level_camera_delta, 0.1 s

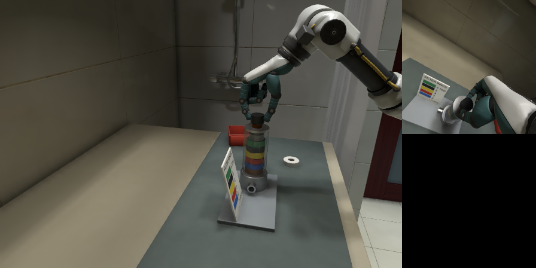R 128 206 642, -3 99 -11, -94 1 34, 14, tips 16 25 124, 15 66 125, 6 43 68, -9 40 60, -21 40 54. Base. Camera 410, 0 37 93, 100 1 0

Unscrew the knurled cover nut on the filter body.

R500500501500445500486t499512497i502490497m500500497r500500497l500501499 B500500500
